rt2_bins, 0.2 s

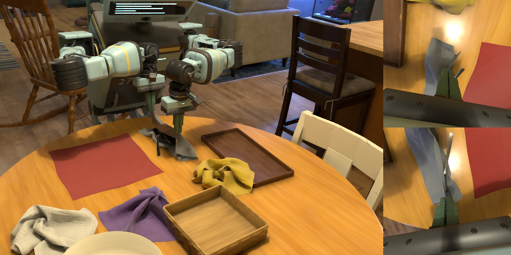R 350 -60 109, 19 0 -98, 0 -100 0, 2. L 537 -46 105, 1 -1 -100, 0 -100 1, 0. Base. Camera 1531 -611 717, -75 47 -47, 51 86 5

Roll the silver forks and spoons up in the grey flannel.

0 128 138 133 128 128 128 248 127 136 133 128 128 128 255 128 128 128
